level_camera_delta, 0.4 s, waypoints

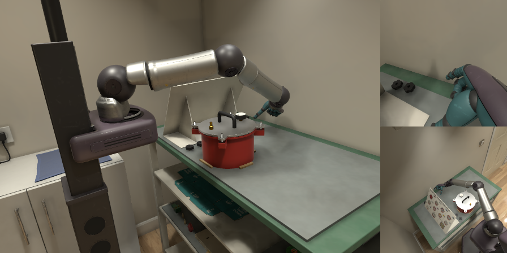R 326 389 1226, -45 70 56, 76 -3 65, 71, tips 15 -12 123, 15 105 124, 6 44 74, -10 40 66, -22 39 60. Base. Camera 471, -3 33 94, 100 8 0

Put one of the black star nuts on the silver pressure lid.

R500515500500500500499t500500500i500500500m500500500r500500500l500500500 B500500500
